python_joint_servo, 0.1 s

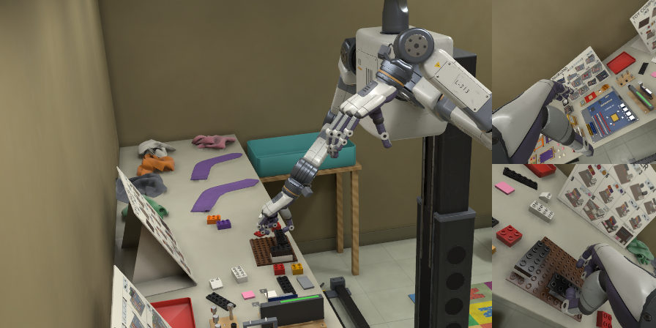R joints -1 39 -50 112 -10 -60 65, 374 -170 53, 0 0 -100, 100 1 0, 25, tips 16 19 107, 16 75 107, 7 43 71, -10 40 62, -22 40 56. L joints -45 66 90 132 92 -98 18, 310 450 537, 0 0 -100, -100 0 0, 96, tips 15 12 123, 21 -106 124, 4 -106 125, -13 -107 122, -28 -104 102. Torso joints 856. Base. Camera 715 1605 948, -14 -93 -34, -98 17 -7
right.servo_j([-0.022, 0.689, -0.877, 1.952, -0.182, -1.046, 1.132])
right.gripper.move(0.025)
right.move_thumb(0.016, 0.019, 0.107)
right.move_index(0.016, 0.075, 0.107)
right.move_middle(0.007, 0.043, 0.071)
right.move_ring(-0.010, 0.040, 0.062)
right.move_little(-0.022, 0.040, 0.056)
left.servo_j([-0.778, 1.157, 1.566, 2.295, 1.612, -1.706, 0.313])
left.gripper.move(0.096)
left.move_thumb(0.015, 0.012, 0.123)
left.move_index(0.021, -0.106, 0.124)
left.move_middle(0.004, -0.106, 0.125)
left.move_ring(-0.013, -0.107, 0.122)
left.move_little(-0.028, -0.104, 0.102)
torso.move(0.856)
base.move(0.000, 0.000, 0.000)

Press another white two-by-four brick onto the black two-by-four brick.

right.servo_j([0.047, 0.637, -0.890, 1.941, -0.135, -1.090, 1.069])
right.gripper.move(0.026)
right.move_middle(0.007, 0.043, 0.074)
right.move_ring(-0.010, 0.040, 0.064)
right.move_little(-0.021, 0.039, 0.058)
left.servo_j([-0.778, 1.156, 1.566, 2.296, 1.613, -1.707, 0.312])
